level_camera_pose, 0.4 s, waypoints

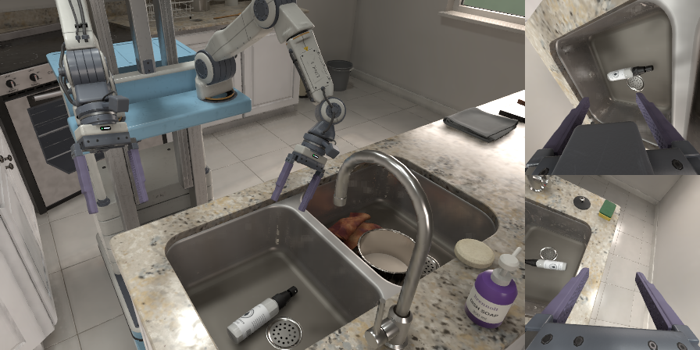R -253 423 544, 25 78 -57, -73 -24 -64, 80. L 68 598 769, -41 78 -48, 79 56 25, 80. Camera 1593, 0 56 83, 100 0 0
R437606386525578443427476436080 L517650442459578452579556525080

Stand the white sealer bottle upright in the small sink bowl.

L514666428459582459590528467080
